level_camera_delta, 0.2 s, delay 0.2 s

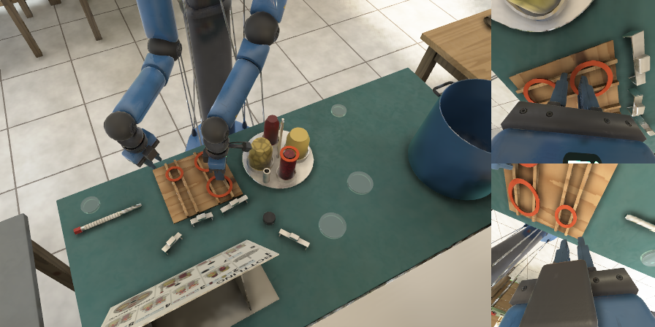R -290 900 608, 14 97 18, -54 22 -81, 20. L -86 973 610, 0 100 0, -7 1 -100, 24. Base. Camera 1013, 0 83 55, 100 0 0

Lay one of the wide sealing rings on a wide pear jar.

R500500500 L500513500499500501500 B500500500
